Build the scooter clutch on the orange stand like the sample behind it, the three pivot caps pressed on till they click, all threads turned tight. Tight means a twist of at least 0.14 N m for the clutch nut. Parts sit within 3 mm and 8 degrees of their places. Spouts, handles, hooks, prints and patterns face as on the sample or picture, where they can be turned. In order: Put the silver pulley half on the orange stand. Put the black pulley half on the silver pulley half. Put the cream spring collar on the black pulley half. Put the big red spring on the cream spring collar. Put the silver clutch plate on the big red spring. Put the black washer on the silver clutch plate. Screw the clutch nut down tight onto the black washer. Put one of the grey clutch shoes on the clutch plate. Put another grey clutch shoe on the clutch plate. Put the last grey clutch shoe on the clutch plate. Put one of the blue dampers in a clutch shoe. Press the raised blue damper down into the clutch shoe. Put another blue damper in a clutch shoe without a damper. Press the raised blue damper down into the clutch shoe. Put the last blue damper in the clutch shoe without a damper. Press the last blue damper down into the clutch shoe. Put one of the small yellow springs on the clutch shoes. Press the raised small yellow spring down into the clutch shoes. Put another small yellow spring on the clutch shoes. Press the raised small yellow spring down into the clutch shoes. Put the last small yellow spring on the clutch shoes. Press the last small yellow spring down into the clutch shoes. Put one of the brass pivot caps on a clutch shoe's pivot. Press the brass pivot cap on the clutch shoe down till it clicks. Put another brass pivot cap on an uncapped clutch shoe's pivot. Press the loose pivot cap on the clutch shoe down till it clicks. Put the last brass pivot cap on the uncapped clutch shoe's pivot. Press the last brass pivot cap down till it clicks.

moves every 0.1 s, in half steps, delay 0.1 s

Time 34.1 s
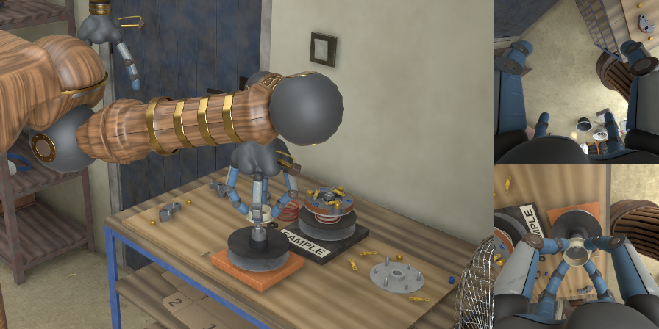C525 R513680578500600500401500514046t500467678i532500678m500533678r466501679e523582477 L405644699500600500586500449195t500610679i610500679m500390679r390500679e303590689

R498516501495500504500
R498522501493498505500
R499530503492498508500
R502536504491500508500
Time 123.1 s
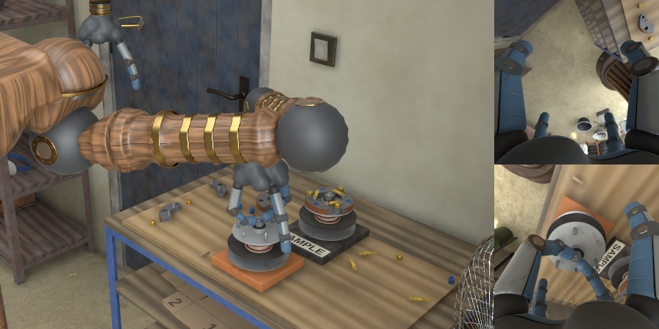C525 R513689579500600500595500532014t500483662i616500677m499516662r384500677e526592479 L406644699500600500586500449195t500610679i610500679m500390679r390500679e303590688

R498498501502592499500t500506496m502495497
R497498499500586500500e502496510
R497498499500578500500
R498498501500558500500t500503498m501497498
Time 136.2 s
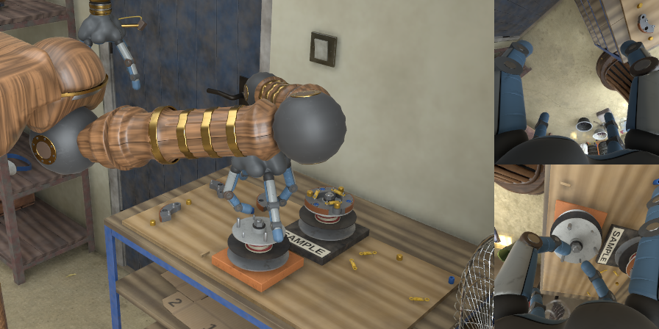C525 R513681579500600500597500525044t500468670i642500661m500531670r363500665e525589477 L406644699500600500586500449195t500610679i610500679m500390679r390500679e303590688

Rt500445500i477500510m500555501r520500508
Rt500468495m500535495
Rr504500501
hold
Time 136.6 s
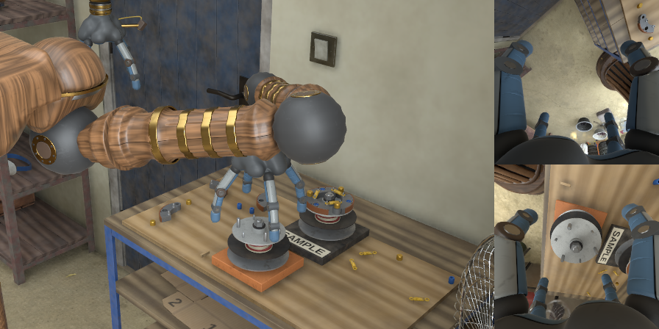C525 R513681579500600500597500525189t500395680i611500678m500603681r389500678e525589477 L406644699500600500586500449195t500610679i610500679m500390679r390500679e303590688

Rt500503500i497500500m500500499r503500500
R498494501t500516500i492500500m500493499r508500500
R499490503t500514500i487500500m500488500r513500500
R498488505500498500500t500510500i488500500m500488500r512500500
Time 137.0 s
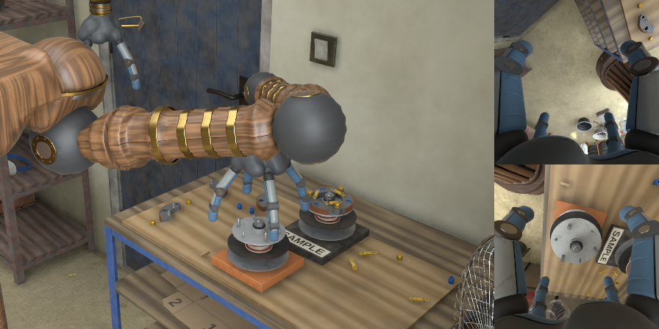C525 R513681579500600500597500525191t500396679i606500679m500607679r394500679e525589477 L406644699500600500586500449195t500610679i610500679m500390679r390500679e303590688

R498486510t500504500i488500500m500488500r512500500
R499486518500496500500t500503500i488500500m500488500r512500500e507490525
R499488524500494500500t500504500i488500500m500488500r512500500
R500490530500494500500t500505500i488500500m500488500r512500500
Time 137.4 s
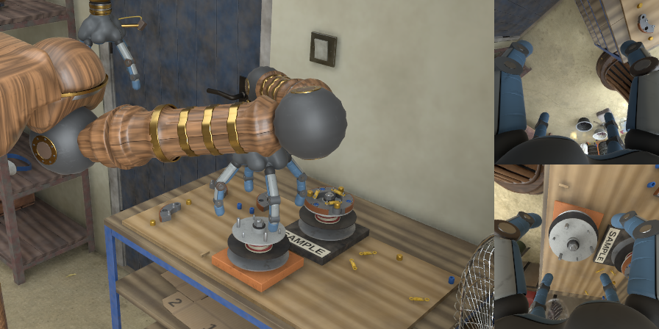C525 R513678582500600500596500528162t500408679i589500679m500589679r411500679e526587481 L406644699500600500586500449195t500610679i610500679m500390679r390500679e303591688

R501492537500494500500t500507500i488500500m500488500r512500500
R501496543499492498500t500508500i488500500m500488500r512500500
R503498547501492497500t500509500i488500500m500488500r512500500
R501500548502492499500t500509500i488500500m500488500r512500500e515504550
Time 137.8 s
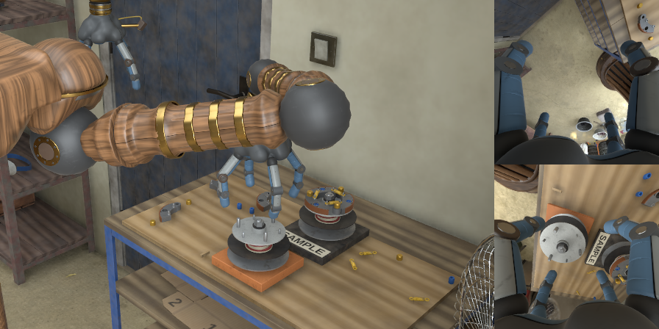C525 R514677591500600500594500533139t500416679i574500679m500575679r425500679e529588491 L406644699500600500586500449195t500610679i610500679m500390679r390500679e303590688

R501500548500492500500t500509500i488500500m500488500r512500500
R503502549500492500500t500509500i488500500m500488500r512500500
R503504549502490499500t500510500i488500500m500488500r512500500
R501506548502490499500t500511500i488500500m500488500r512500500
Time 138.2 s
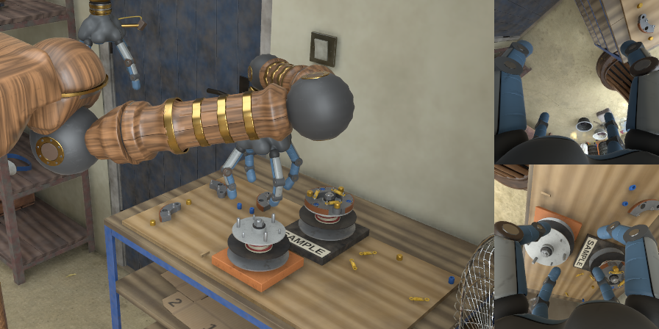C525 R515678602500600500592500539114t500428679i560500679m500561679r439500679e532589502 L406644699500600500586500449195t500610679i610500679m500390679r390500679e303590688

R501506548500492500500t500512500i488500500m500488500r512500500
R503506549500492500500t500512500i488500500m500488500r512500500e507506558
R503508549502492499500t500512500i488500500m500488500r512500500
R503508547501492497500t500513500i488500500m500488500r512500500
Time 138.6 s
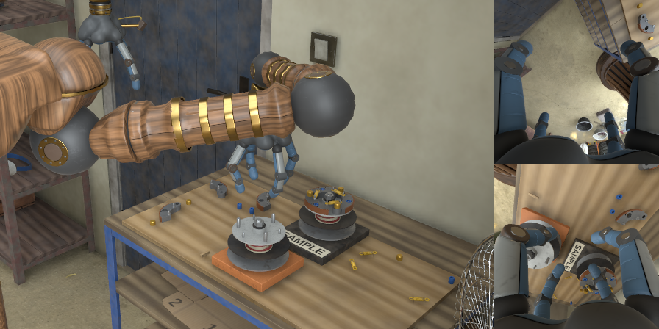C525 R517680613500600500589501545085t500442679i546500679m500547679r454500679e534591513 L406644699500600500586500449195t500610679i610500679m500390679r390500679e303590688

R503510547501490497500t500513500i488500500m500488500r512500500
R503510547502490499500t500513500i488500500m500488500r512500500
R503510547502492499500t500513500i488500500m500487500r512500500
R503512547500492500500t500513500i487500500m500487500r513500500
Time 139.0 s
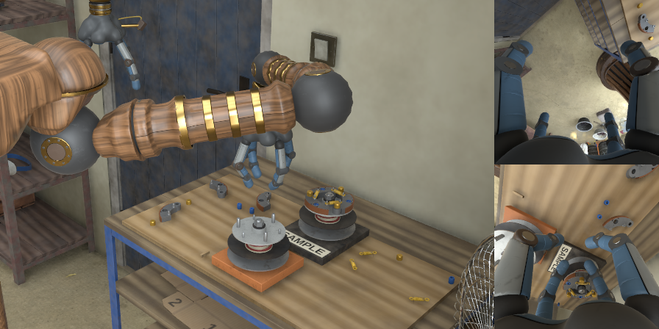C525 R517682622500600500586500551059t500457679i534500679m500535679r466500679e534594521 L406644699500600500586500449195t500610679i610500679m500390679r390500679e303590688

R500512546500492500500t500513500i487500500m500487500r513500500e499512553
R502514545502492499500t500513499i494500499m500493499r506500499e497514554
R502514545501492497500t500513499i494500499m500494499r506500499e496516552
R502516545502492499500t500505497i490500495m500490495r510500495e496520547
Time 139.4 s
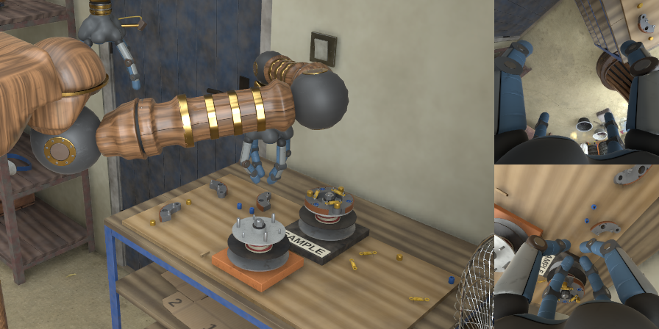C525 R518685633500600500583500556028t500473679i521500679m500521680r479500679e534597531 L406644699500600500586500449195t500610679i610500679m500390679r390500679e303590688

R502516545502492499500t500501500i499500500m500499500r501500500e494520553
R504518544502492499500t500503501i500500501m500500501r500500501e493522551
R504518544502492499500t500510496i489500493m500488493r511500493e493524549
R503520542502492499500t500500501i501500501m500501501r499500501e491520550
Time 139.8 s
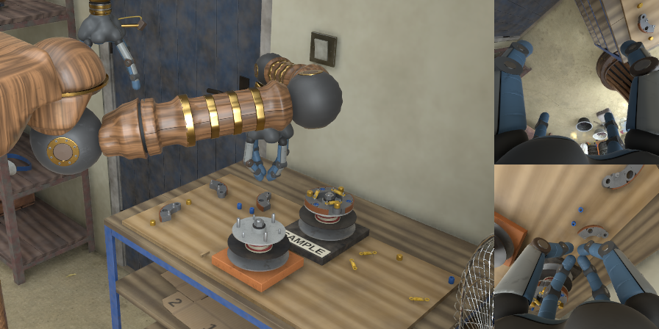C525 R520690645500600500579500562017t500480679i517500678m500517678r483500678e533602543 L405644699500600500586500449195t500610679i610500679m500390679r390500679e303590688

R502524540502492499500t500500501e490522548
R502524536501492497500
R501522532501494497500
R500522526500496500500
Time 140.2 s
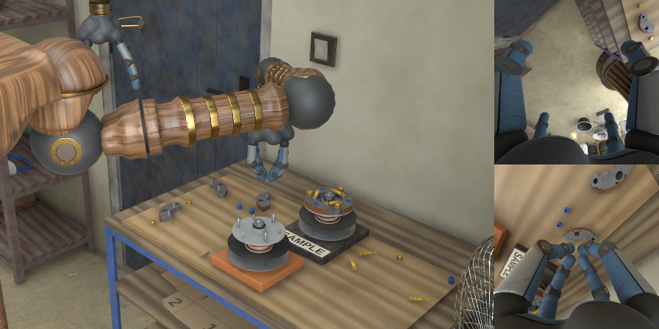C525 R521696654500600500575500566015t500482679i517500679m500517679r483500679e531606552 L405644699500600500586500449195t500610679i610500679m500390679r390500679e303590688

R502524519500496500500
R499522513
R499518507
R499514503
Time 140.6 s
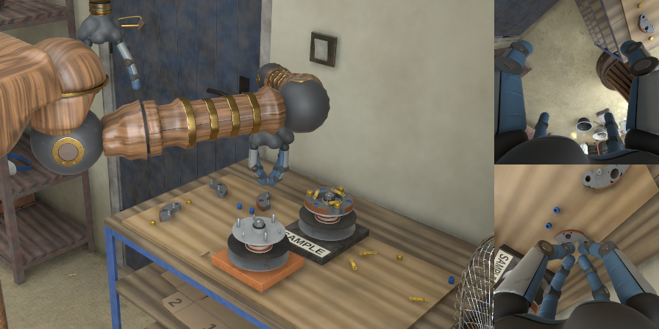C525 R521700658500600500573500568015t500482679i517500679m500517679r483500679e530609555 L405644699500600500586500449195t500610679i610500679m500390679r390500679e303590688

R498510501502498499500
R498504501
R499500498
hold
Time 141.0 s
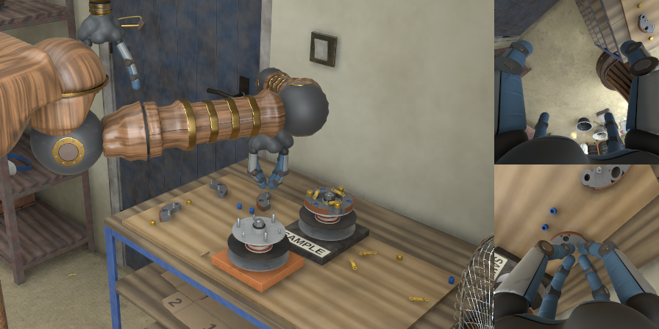C525 R521703659500600500573500569015t500482679i517500679m500517679r483500679e530611556 L405644699500600500586500449195t500610679i610500679m500390679r390500679e303590688

hold
R497506499
R497514497500502500500
R498522496e497514512
R499528498e496516515
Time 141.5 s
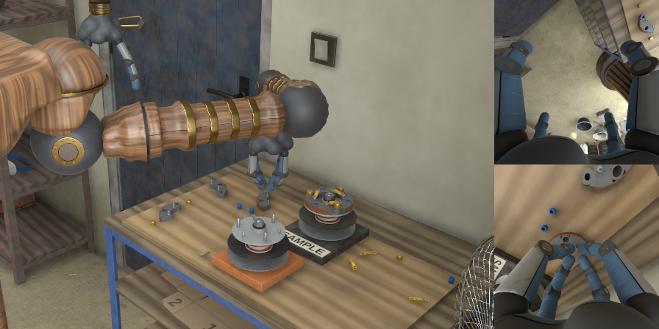C525 R521706658500600500573500568015t500482679i517500679m500517679r483500679e530613556 L405644699500600500586500449195t500610679i610500679m500390679r390500679e303590688

R497526499
R497516497
R499504498
R499500498
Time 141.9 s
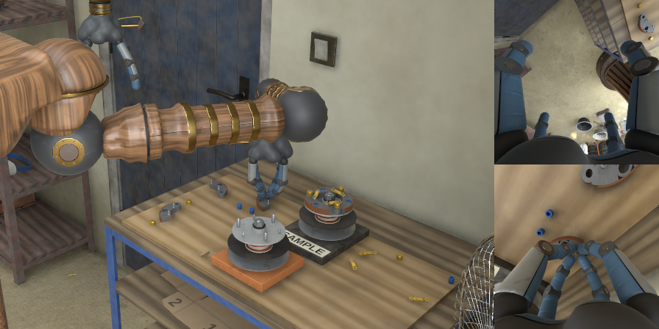C525 R521710658500600500573500568015t500482679i517500679m500517679r483500679e529615557 L405644699500600500586500449195t500610679i610500679m500390679r390500679e303590688

hold
Rt500503500i497500500m500497500r502500500
Rt500505500i495500500m500495500r505500500
Rt500505500m500495500
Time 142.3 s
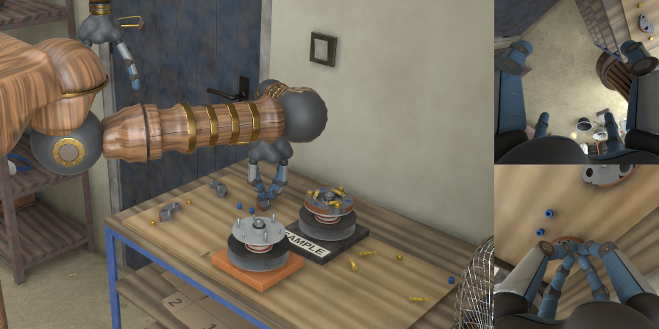C525 R521711658500600500573500568013t500484679i516500679m500516679r483500679e529615556 L405644699500600500586500449195t500610679i610500679m500390679r390500679e303590688

Rt500505500i495500500m500494500r505500500
Rt500505500i495500500m500494500r505500500
Rt500506500i494500500m500494500r506500500
Rt500506499i493500499m500494499r507500499
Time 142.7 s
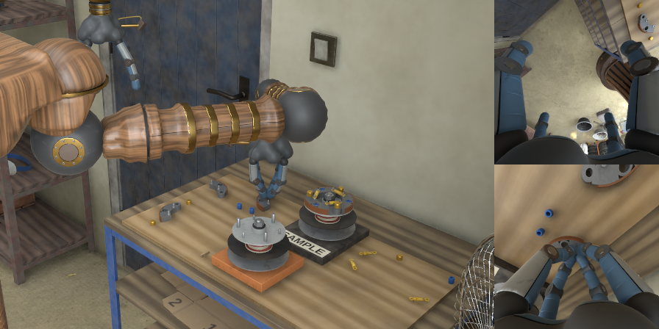C525 R521710658500600500573500568003t500489680i512500681m500511681r487500681e529615556 L405644699500600500586500449195t500610679i610500679m500390679r390500679e303590688

R497500503t500505497i493500496m500493496r507500496
R498502512t500507495i490500494m500490494r510500494
R498502516
R499498513t500504498i496500498m500495498r505500498
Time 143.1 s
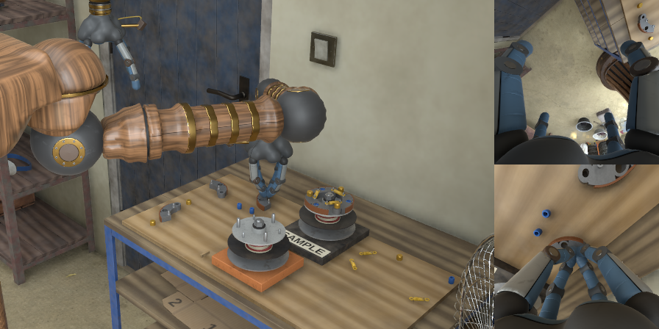C525 R521711661500600500573500568000t500490679i509500679m499509679r490500679e529615559 L405644699500600500586500449195t500610679i610500679m500390679r390500679e303590688

R499498507t500501500i499500500m500499500r502500500
Rt500500501i501500500m500501500r499500500
Rt500499500i502500500m500502500
Rt500498500i503500500m500502500r498500499
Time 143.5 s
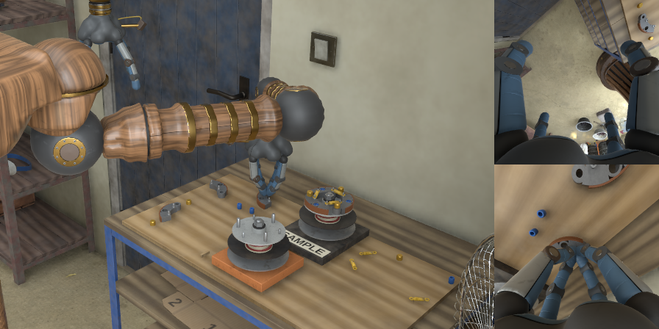C525 R521710662500600500573500568002t500489680i511500680m499511680r489500680e528616560 L405644699500600500586500449195t500610679i610500679m500390679r390500679e303590688

Rt500497500i503500500m500503500r497500500
Rt500494500i505500500m500507500r495500500
Rt500491499i506500500m500510499r494500500
Rm500506499
